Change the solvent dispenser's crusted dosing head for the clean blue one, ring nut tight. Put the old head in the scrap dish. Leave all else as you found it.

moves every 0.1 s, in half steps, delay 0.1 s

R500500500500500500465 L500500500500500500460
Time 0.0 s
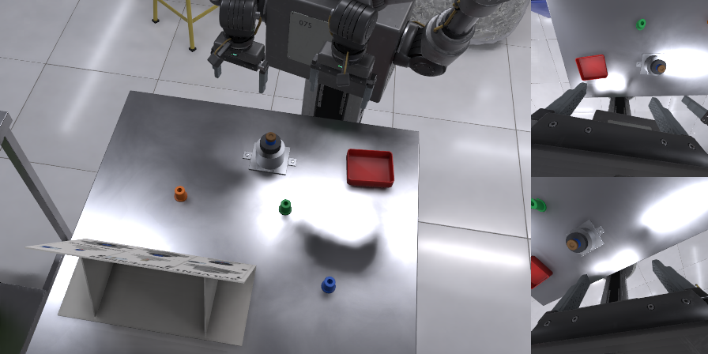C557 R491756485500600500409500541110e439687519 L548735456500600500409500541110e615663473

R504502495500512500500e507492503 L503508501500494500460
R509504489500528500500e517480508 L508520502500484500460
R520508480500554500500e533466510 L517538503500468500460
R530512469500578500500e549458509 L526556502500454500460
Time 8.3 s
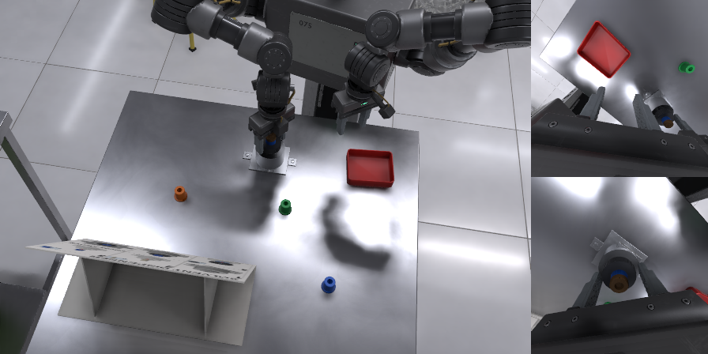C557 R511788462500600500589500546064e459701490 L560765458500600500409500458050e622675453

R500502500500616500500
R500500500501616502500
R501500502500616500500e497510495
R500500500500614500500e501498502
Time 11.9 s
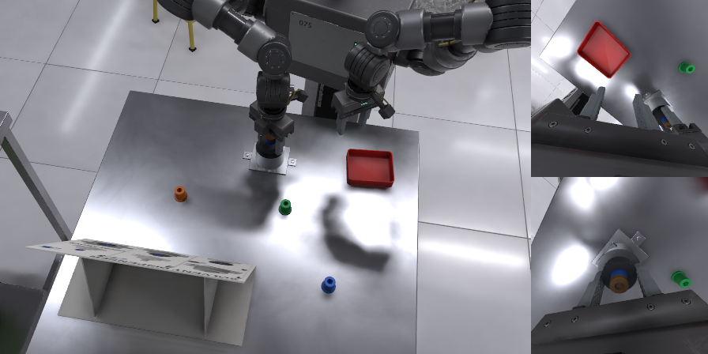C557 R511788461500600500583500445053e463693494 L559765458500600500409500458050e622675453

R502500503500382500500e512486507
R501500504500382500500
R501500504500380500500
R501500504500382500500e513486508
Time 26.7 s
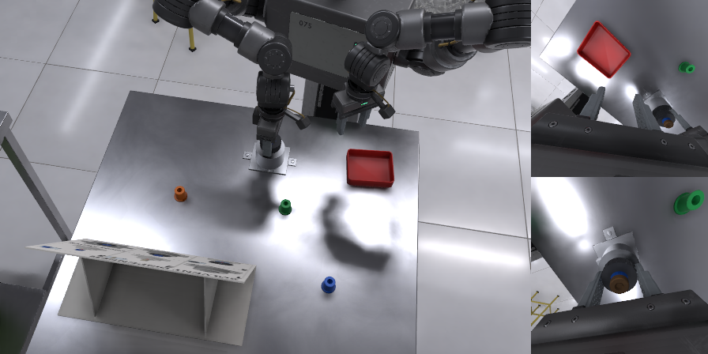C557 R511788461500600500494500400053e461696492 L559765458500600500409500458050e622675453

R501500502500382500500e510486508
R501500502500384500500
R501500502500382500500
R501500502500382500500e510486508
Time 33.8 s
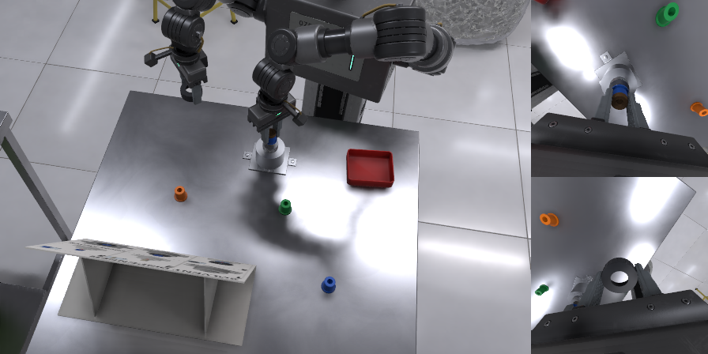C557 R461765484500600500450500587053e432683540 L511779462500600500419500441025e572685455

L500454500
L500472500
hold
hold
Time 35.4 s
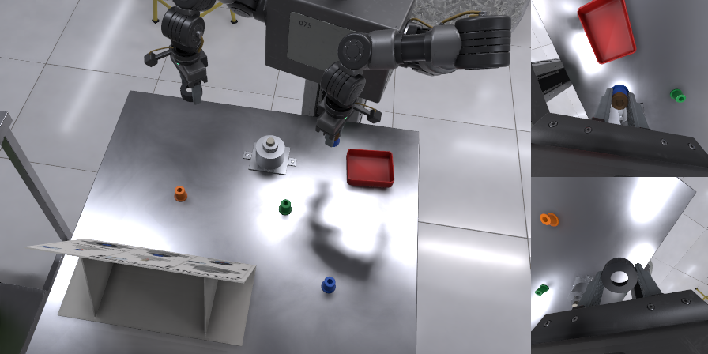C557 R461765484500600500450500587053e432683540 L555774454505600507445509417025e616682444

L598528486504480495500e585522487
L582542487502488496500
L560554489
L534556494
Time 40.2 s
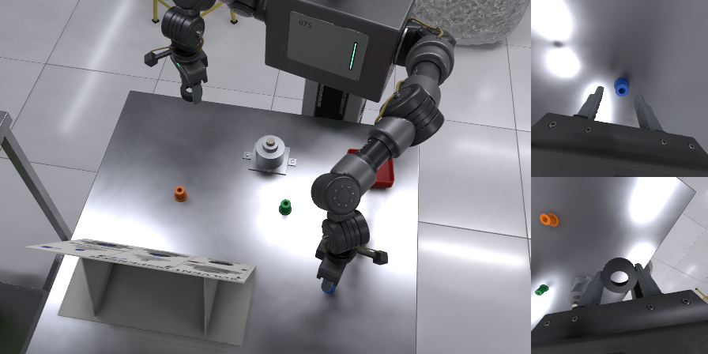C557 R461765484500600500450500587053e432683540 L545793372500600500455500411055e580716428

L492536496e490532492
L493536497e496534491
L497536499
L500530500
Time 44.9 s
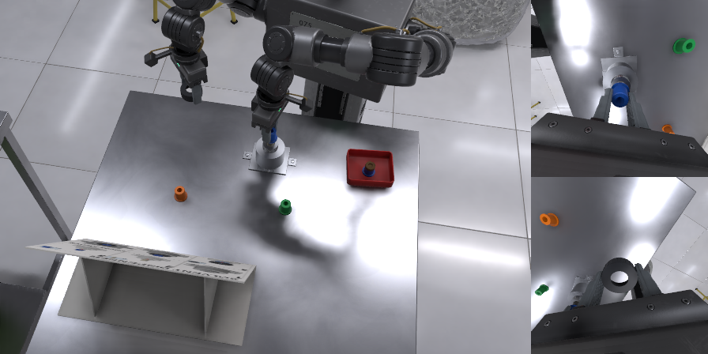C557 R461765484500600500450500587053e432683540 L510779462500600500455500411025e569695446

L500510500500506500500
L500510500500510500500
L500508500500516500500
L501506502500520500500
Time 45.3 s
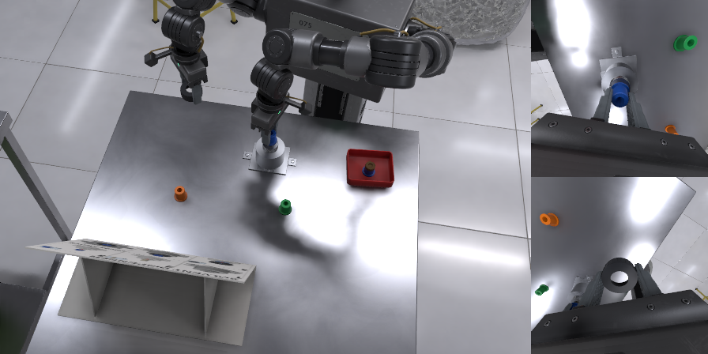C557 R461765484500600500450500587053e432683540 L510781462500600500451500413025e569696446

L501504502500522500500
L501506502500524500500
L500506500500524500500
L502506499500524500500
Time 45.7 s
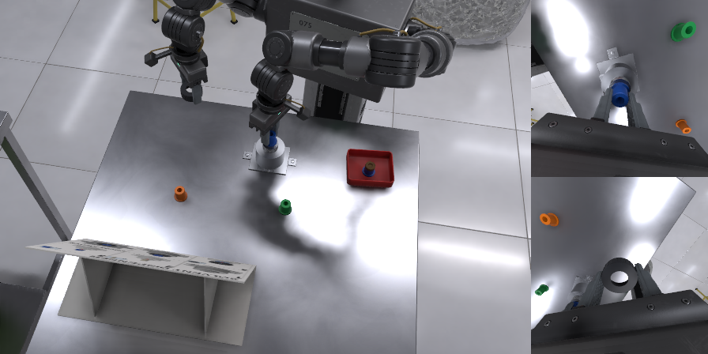C557 R461765484500600500450500587053e432683540 L510783462500600500436500423025e569696446

L503506501500522500500
L501506502500518500500
L501508502500514500500
L500508500
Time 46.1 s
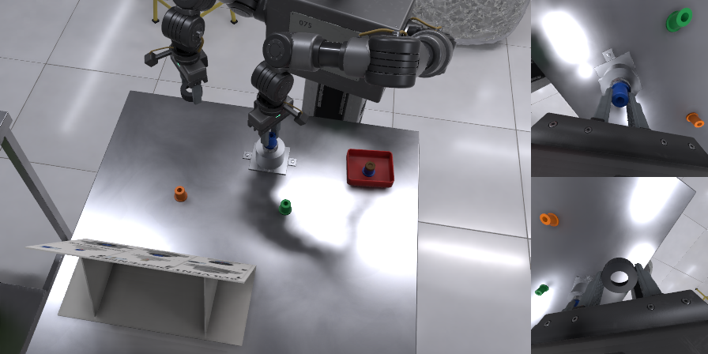C557 R461765484500600500450500587053e432683540 L511784462500600500426500433025e568696446

L500504500500504500500
hold
hold
L500500500
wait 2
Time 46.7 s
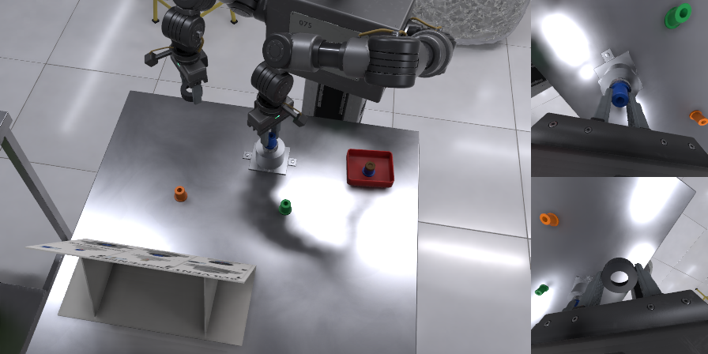C557 R461765484500600500450500587053e432683540 L510784462500600500425500434025e568696446

hold
L500500500500500500525
hold
hold
hold
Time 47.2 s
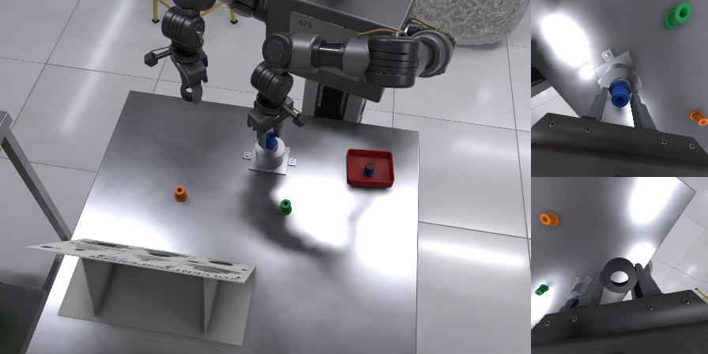C557 R461765484500600500450500587053e432683540 L510784462500600500425500434048e568696446

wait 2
L502484499
L502466499
L504444499
L513434501
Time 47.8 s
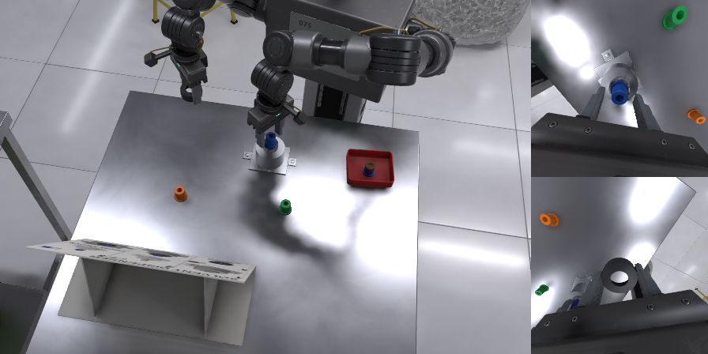C557 R461765484500600500450500587053e432683540 L511781462500600500425500434050e569694447

L539434498
L573444495500502500500
L598464493
L612482491
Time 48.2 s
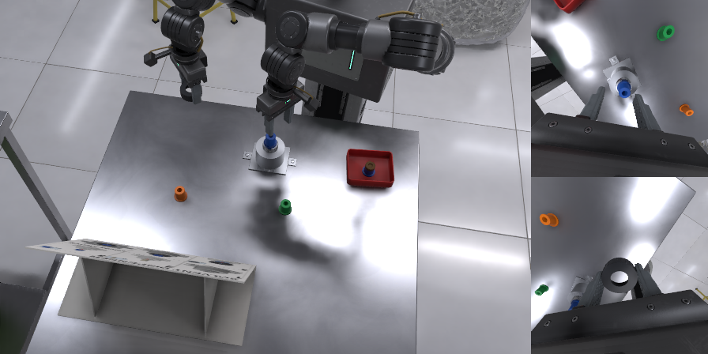C557 R461765484500600500450500587053e432683540 L520767461500600499424500435050e584686447

L616494491500502500500
L614496492e612496477
L608496493502502499500e608498486
L601496493e600500492
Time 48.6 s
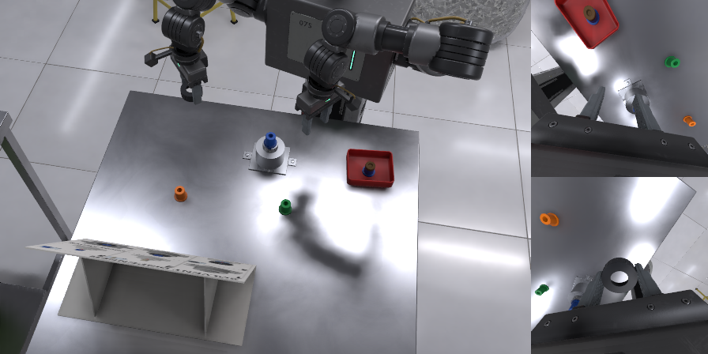C557 R461765484500600500450500587053e432683540 L543766459499600499424499436050e607685441

L582498494
R502500499 L559498495
R516502495500496500500 L529500497
R533502485500494500500 L510500501499502498500
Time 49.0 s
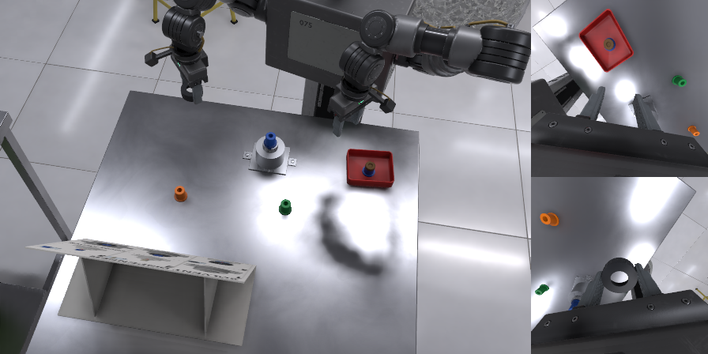C557 R461765484500600500450500587053e433683539 L558765458499600500423499436050e620685440

R557502474500490500500
R576502467500486500500
R593504460499482498500
R601504457499480498500e563488435
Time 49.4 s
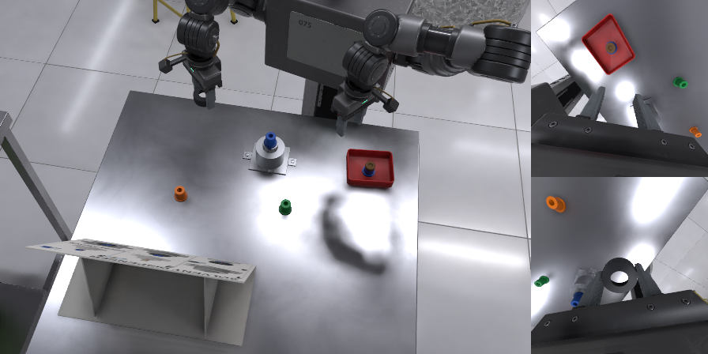C557 R471765479500600500444499583053e438681531 L559765458500600499423499437050e619685441

R603504456499480498500e571488434
R603504456500480500500e574492434
R600504458499482498500e574496437 L500500500
R593506460499482498500
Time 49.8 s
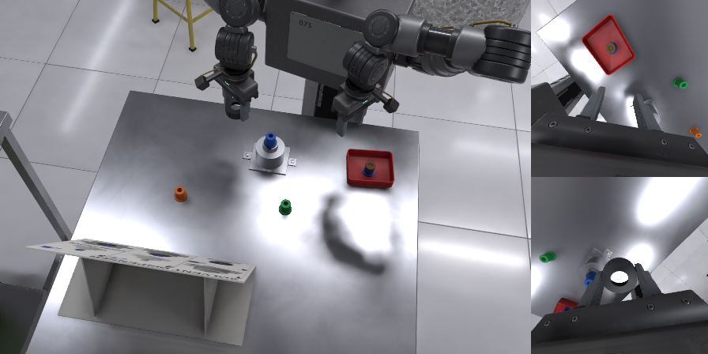C557 R495767469500600500432499573053e456679514 L559765458500600499423499437050e619685441

R576510467499486498500
R558516476500490500500
R538526485
R522536490
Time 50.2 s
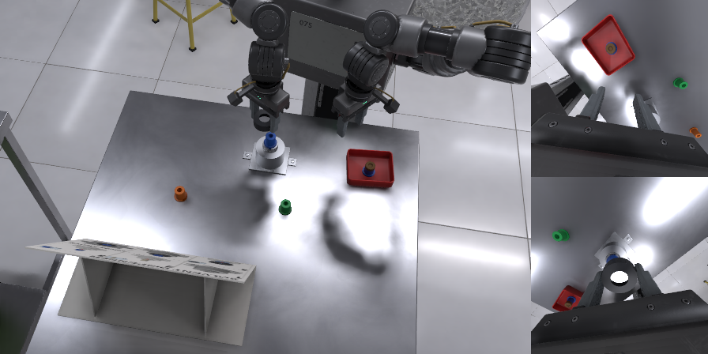C557 R509769463500600500426499567053e466680505 L559765458500600499423499437050e619685441

R511542495
R503544498
R500542500
R500538500
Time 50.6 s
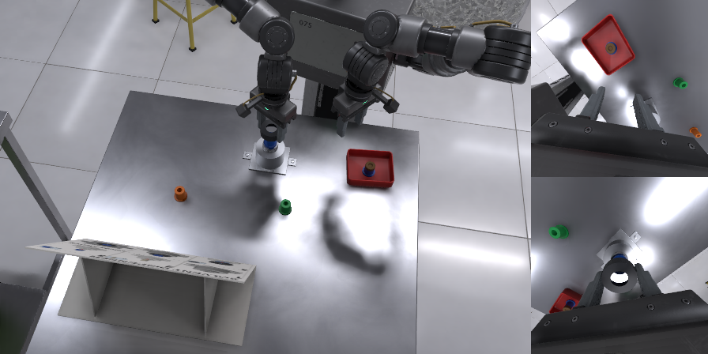C557 R511778461500600500426500567053e466685500 L559765458500600499423499437050e619685441

R500524500
R498508501
hold
hold
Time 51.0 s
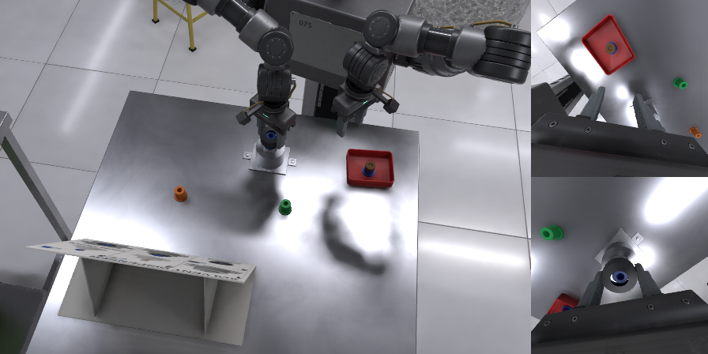C557 R511782461500600500426500567053e466687498 L559765458500600499423499437050e619685441

hold
R500502500500498500500
R500506500500496500500
R500510500500494500500
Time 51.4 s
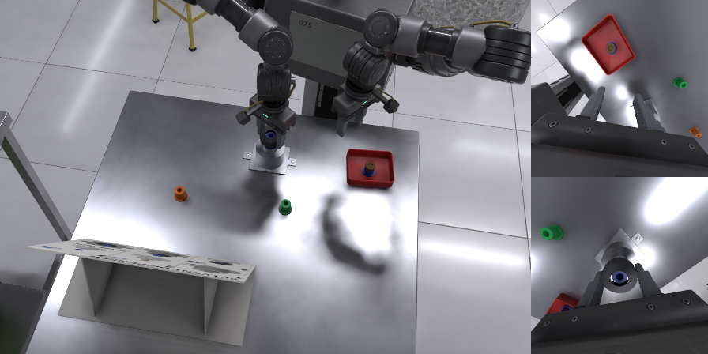C557 R511782461500600500425500566053e465687498 L559765458500600499423499437050e619685441

R500512500500492500500
R501512502500490500500
R501512502500488500500
R500512500499482498500
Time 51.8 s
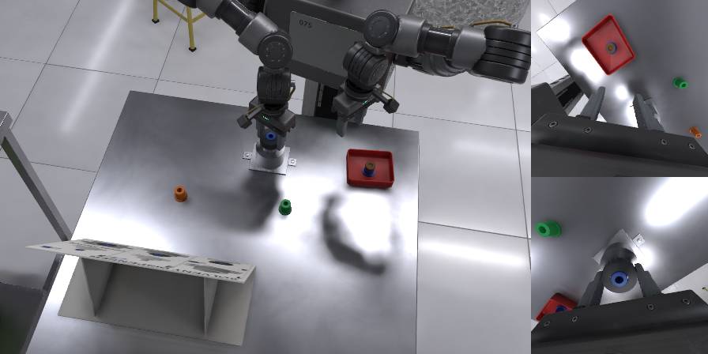C557 R511785462500600500421500561053e466688497 L559765458500600499423499437050e619685441

R500510500499476498500
R500508500500472500500
R500508500500472500500
R500508500500474500500
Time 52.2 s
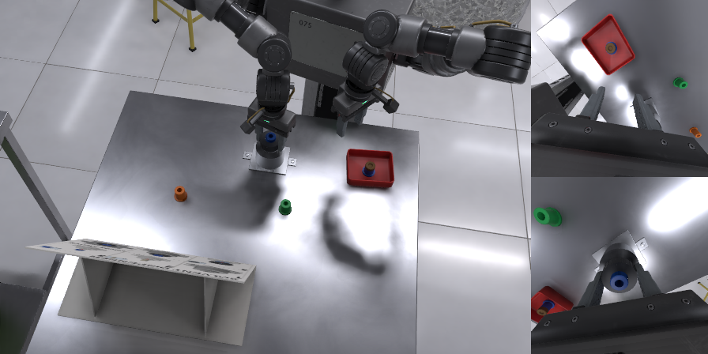C557 R511787461500600500412500547053e465689497 L559765458500600499423499437050e619685441

R500508500500476500500e508496502
R500506500500482500500e508496502
R500502500
hold
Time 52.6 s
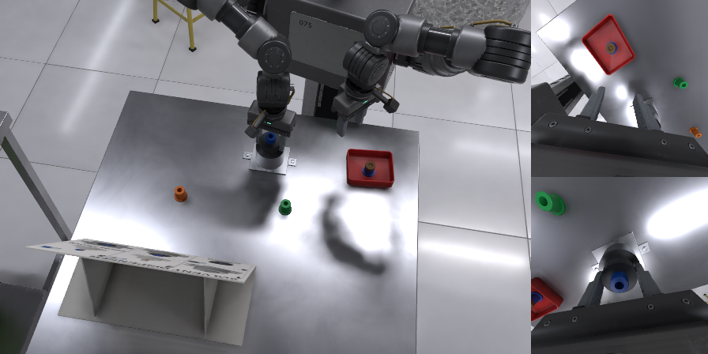C557 R511788462500600500407500536053e466688497 L559765458500600499423499437050e619685441

hold
R500502500500542500500
R500504500500588500500
R500504500500614500500
R500504500500618500500
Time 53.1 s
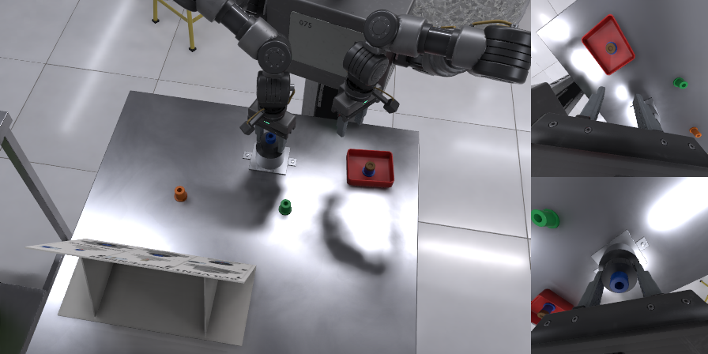C557 R511788462500600500420500560053e465690496 L559765458500600499423499437050e619685441

R500504500500620500500e493512493
R500504500500618500500
R500504500500618500500
R500504500500620500500
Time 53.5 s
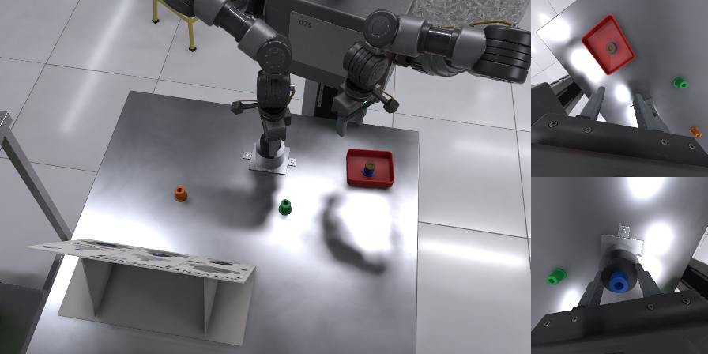C557 R511788461500600500490500599053e464692495 L559765458500600499423499437050e619685441

R500504500500620500500
R500504500500620500500e493514493
R500504500500618500500
R500504500500620500500
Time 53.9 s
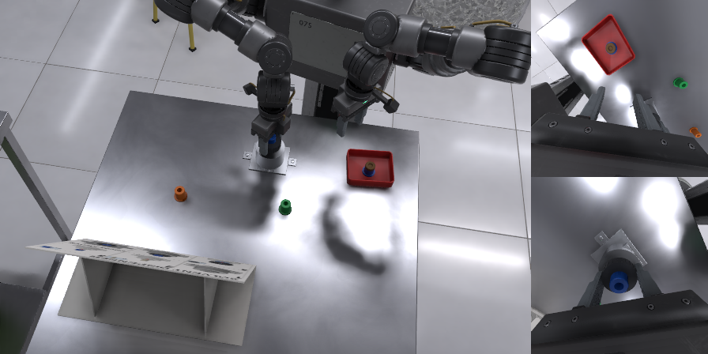C557 R511788461500600500574500568053e461696493 L559765458500600499423499437050e619685441

R500504500500618500500
R500504500500620500500e493514493
R500504500500620500500
R500504500500620500500
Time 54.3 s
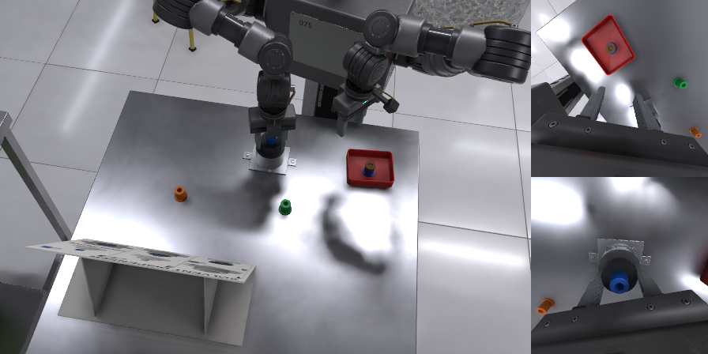C557 R511788461500600500600500492053e460699491 L559765458500600499423499437050e619685441

R500502500500618500500e493514493
R500502500500620500500
R500502500499618498500
R500502500499618498500e501496502
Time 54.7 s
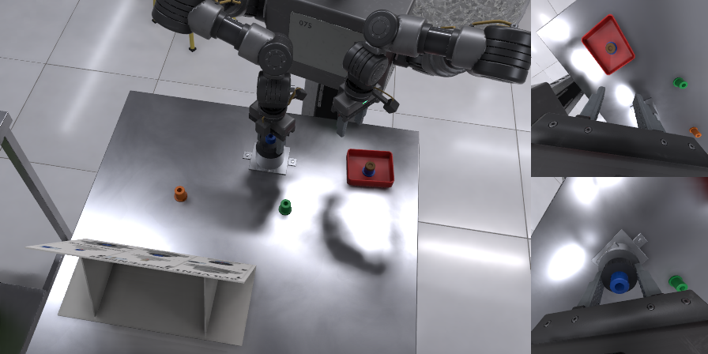C557 R511788461500600500569500428053e459701490 L559765458500600499423499437050e619685441

R500502500500618500500e505488504
R500502500500618500500
R500502500500618500500e495512496
R500502500500620500500e498508497
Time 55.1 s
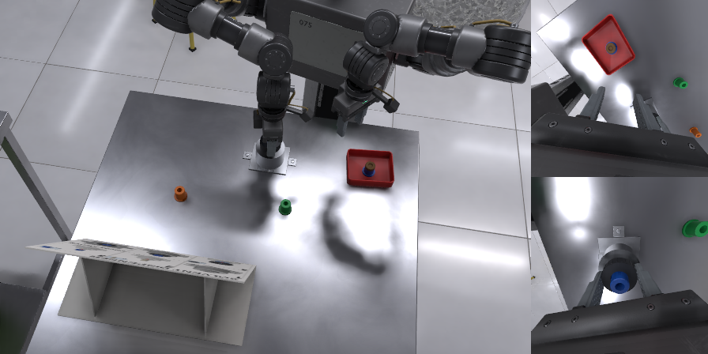C557 R511788461500600500484500401053e459701490 L559765458500600499423499437050e619685441

R500502500500618500500e503492505
R500502500500618500500
R500502500500618500500e499504498
R500502500500610500500
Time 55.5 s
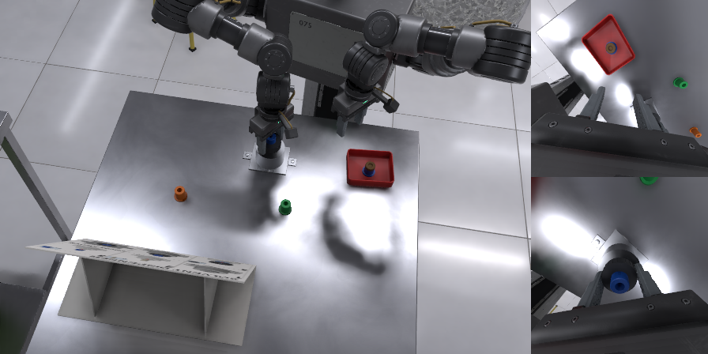C557 R511788462500600500422500437053e459700490 L559765458500600499423499437050e619685441

R500502500500572500500
R500502500500528500500
hold
hold
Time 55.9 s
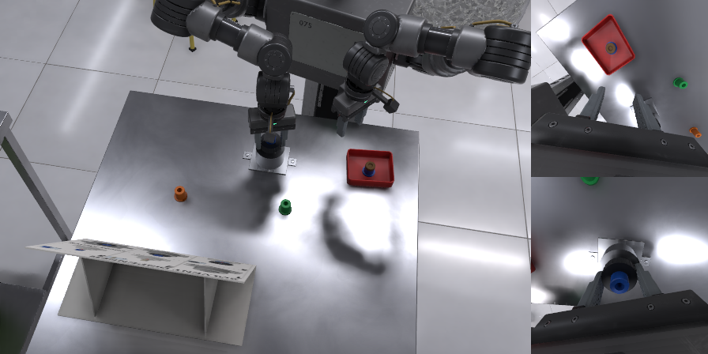C557 R511788462500600500401500485053e458702490 L559765458500600499423499437050e619685441

R500500500500500500500
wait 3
R500500500500500500514
R500500500500500500511
hold
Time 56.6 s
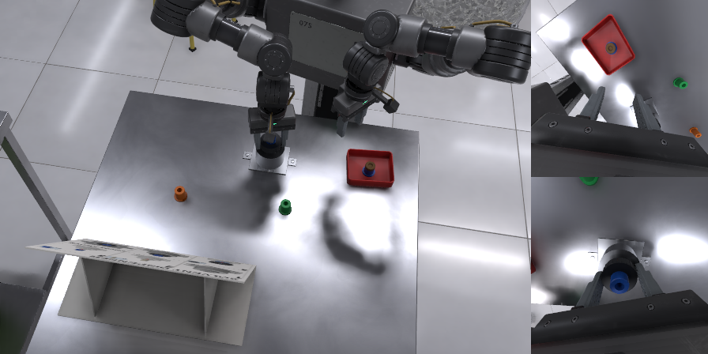C557 R511788462500600500401500485066e458702490 L559765458500600499423499437050e619685441

hold
R500500500500496500500
R500500500498462501500
R500502500498418501500
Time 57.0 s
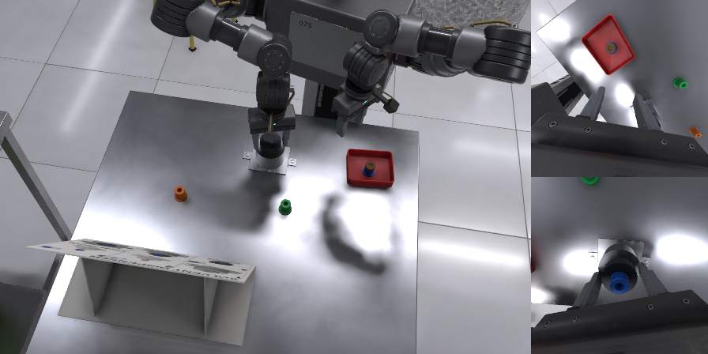C557 R511788461500600500402500482064e458702490 L559765458500600499423499437050e619685441

R500500500500390500500e506486506
R500500500500382500500
R500498500500382500500
R500500500500382500500e508484509
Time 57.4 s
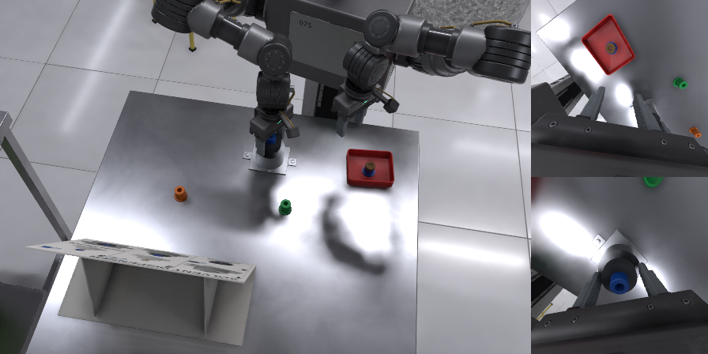C557 R511788461500600500449500414064e459700491 L559765458500600499423499437050e619685441

R500500500500380500500
R500498500500382500500
R501498502500380500500
R500498500498382501500e510484508
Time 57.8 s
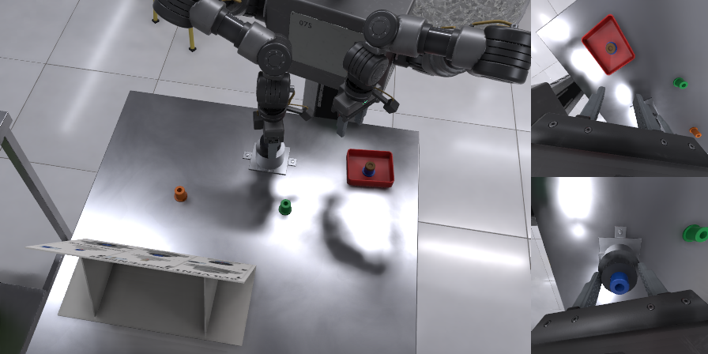C557 R511788461500600500520500402064e461697492 L559765458500600499423499437050e619685441

R500500500498382501500
R500500500500382500500
R500498500500382500500e508484509
R498498501500382500500
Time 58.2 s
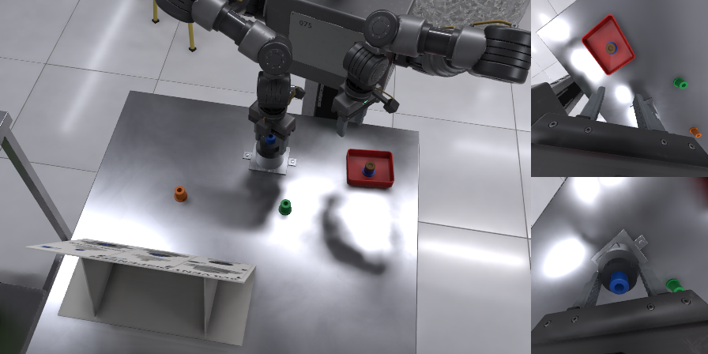C557 R511788461500600500586500449064e462695493 L559765458500600499423499437050e619685441

R499500503500382500500
R500500500500380500500e510486508
R500498500500380500500
R500498500500382500500
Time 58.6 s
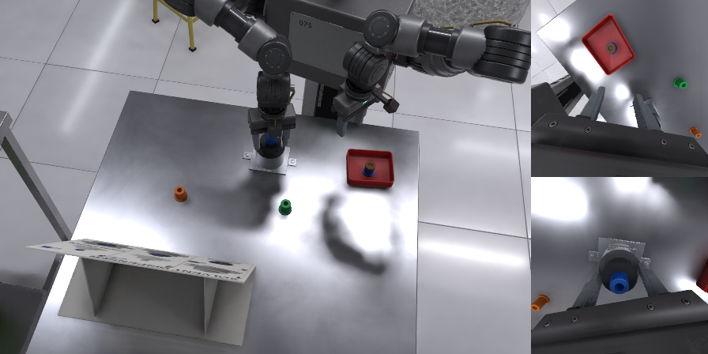C557 R511788461500600500592500540064e465691495 L559765458500600499423500437050e619685441

R500498500500384500500e511486509
R500500500500382500500
R500500500500382500500
R500498500500382500500e513484508
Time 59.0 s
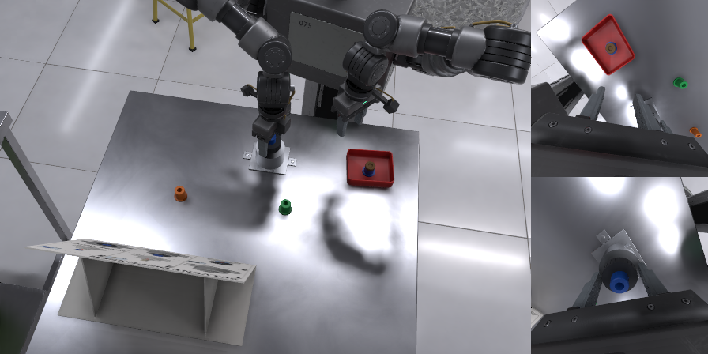C557 R511788461500600500532500595064e467688497 L559765458500600499423499437050e619685441

R500498500500382500500
R501498502500382500500
R500500500500382500500
R498500501500382500500e514486510
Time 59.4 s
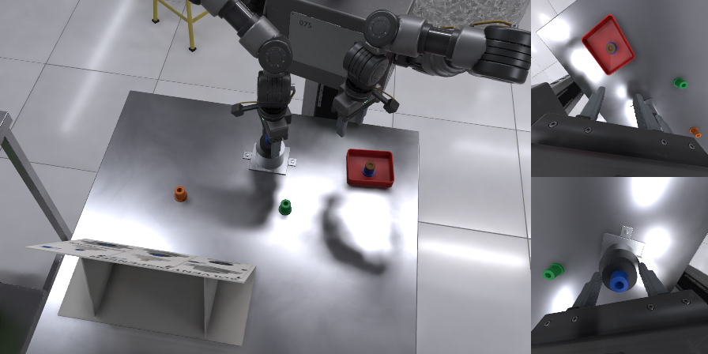C557 R511788461500600500461500592064e469686498 L559765458500600499423499437050e619685441

R500500500500382500500
R500498500500384500500
R500498500500418500500
hold
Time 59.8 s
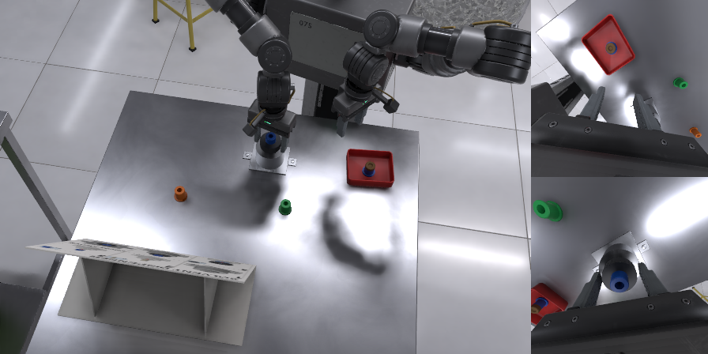C557 R511788461500600500405500531064e472683500 L559765458500600499423499437050e619685441

R500500500500494500500
R500500500500500500477
hold
hold
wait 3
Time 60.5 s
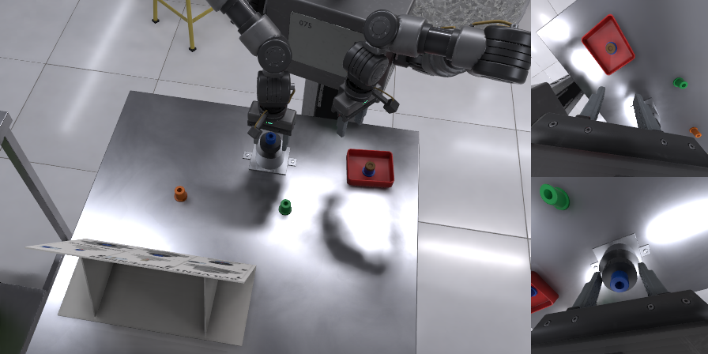C557 R511788461500600500404500528064e472683500 L559765458500600499423499437050e619685441

hold
hold
R500500500500502500500
R500500500500538500500e500500500
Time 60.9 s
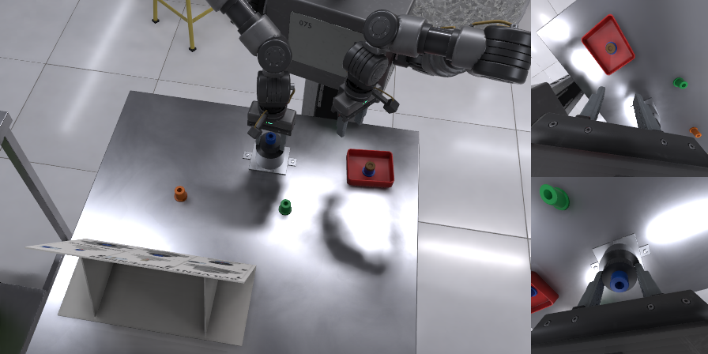C557 R511788461500600500404500528053e472683500 L559765458500600499423499437050e619685441

R500500500500582500500
R500500500500610500500
R500500500500618500500
R500500500500618500500e488510493
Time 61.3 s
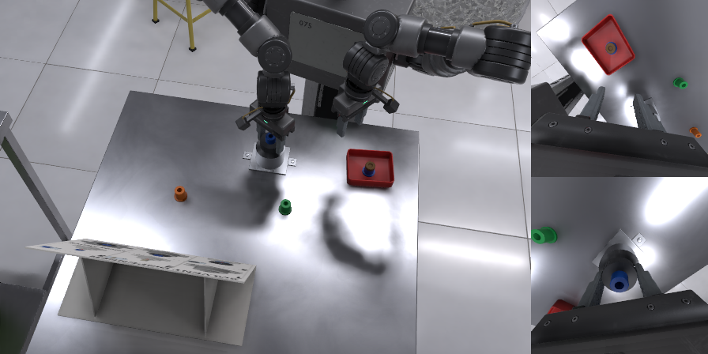C557 R511788461500600500435500576053e471684499 L559765458500600499423499437050e619685441

R500500500500618500500
R500500500500618500500
R500500500500620500500
R500500500500618500500e491510494
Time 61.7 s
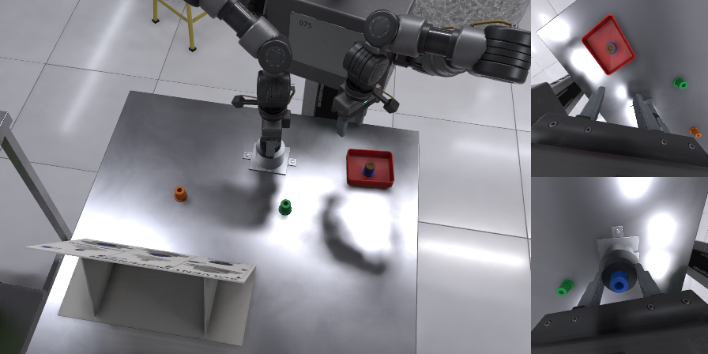C557 R511788461500600500512500599053e468687497 L559765458500600499423499437050e619685441

R500500500500618500500
R500500500500618500500
R500500500500618500500
R500500500500618500500e491510494
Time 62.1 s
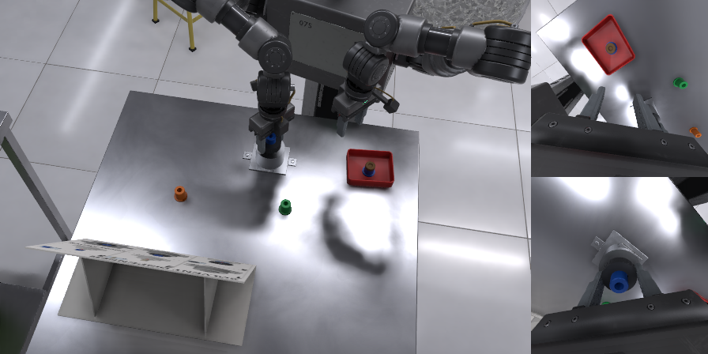C557 R511788462500600500582500558053e466690496 L559765458500600499423499437050e619685441

R500500500500618500500
R500500500500620500500
R500500500500620500500
R500500500500618500500e494510494
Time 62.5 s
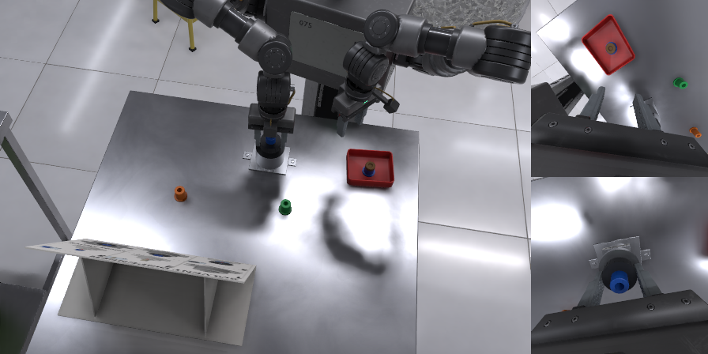C557 R511788462500600500598500478053e463693494 L559765458500600499423499437050e619685441

R500500500500618500500
R500500500500618500500
R500500500500618500500
R500500500500618500500e494510494
